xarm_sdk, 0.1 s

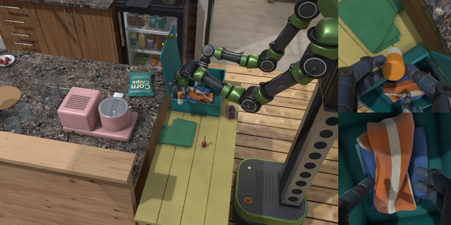R 586 -214 112, 18 0 -98, -14 -99 -3, 60, tips 0 -39 145, 12 38 146, -12 38 146. L 654 -12 214, 0 0 -100, 74 -67 0, 24, tips 0 21 145, 12 -21 147, -12 -19 146. Base. Camera 441 1347 1472, 14 -68 -72, -98 -20 -1
right.set_servo_cartesian([586.3, -213.7, 111.7, -178.5, -10.1, -8.4])
right.set_gripper_position(403)
right.move_thumb(0.0, -39.1, 145.4)
right.move_index(11.5, 37.8, 146.4)
right.move_middle(-11.5, 37.9, 146.4)
left.set_servo_cartesian([653.8, -12.2, 214.3, 179.8, 0.2, 47.9])
left.set_gripper_position(163)
left.move_thumb(0.0, 21.2, 145.2)
left.move_index(11.5, -21.3, 146.8)
left.move_middle(-11.5, -19.1, 145.9)
base.move(0.0, 0.0, 0.0)

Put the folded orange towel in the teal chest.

right.set_servo_cartesian([579.5, -214.7, 90.8, -179.3, -4.6, -10.0])
right.set_gripper_position(405)
right.move_thumb(0.0, -39.4, 145.4)
right.move_index(11.5, 38.2, 146.4)
right.move_middle(-11.5, 38.3, 146.4)
left.set_servo_cartesian([653.7, -12.1, 214.4, 179.8, 0.2, 47.9])
left.set_gripper_position(60)
left.move_thumb(0.0, 11.0, 142.2)
left.move_index(11.5, -12.0, 144.4)
left.move_middle(-11.5, -11.9, 144.0)
base.move(0.0, -0.1, 0.0)
